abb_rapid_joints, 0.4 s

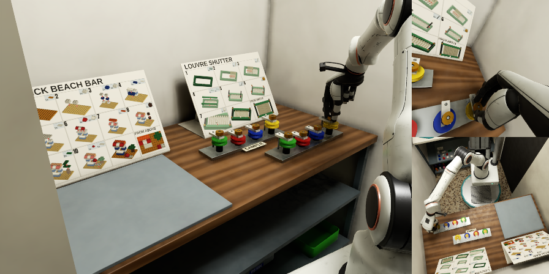R joints 42 29 86 4 34 -27, 630 -450 912, 1 0 -100, 85 -53 0, 16, tips 18 48 176, 34 84 178, 9 85 177, -14 59 80, -31 59 72. Torso joints 427. Base. Camera -155 471 1330, 81 -41 -41, -45 -89 -1
MoveAbsJ [41.9,28.9,85.7,4.0,33.7,-27.2], vmax, fine, tool0;
g_MoveTo 15.8;
Set_thumb [18.2,47.6,176.1];
Set_index [33.9,84.0,177.5];
Set_middle [8.6,85.4,176.9];
Set_ring [-14.0,59.4,79.8];
Set_little [-30.8,59.0,72.3];
Set_torso [427.4];
Set_base [0.0,0.0,0.0];

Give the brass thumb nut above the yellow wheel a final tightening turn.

MoveAbsJ [38.3,27.9,87.1,-20.1,33.0,9.9], vmax, fine, tool0;
g_MoveTo 1.2;
Set_thumb [25.6,72.5,168.0];
Set_index [31.7,74.1,174.2];
Set_middle [8.2,75.8,172.9];
Set_ring [-14.5,60.7,79.0];
Set_little [-30.2,58.9,72.1];
Set_base [-0.1,-0.2,0.0];
